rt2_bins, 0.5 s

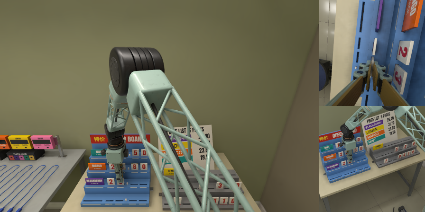R 752 448 139, 0 0 -100, 100 0 0, 4. Base. Camera 73 210 858, 94 0 -34, 0 -100 0

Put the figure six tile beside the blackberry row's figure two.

0 128 128 129 128 128 128 227 128 128 128
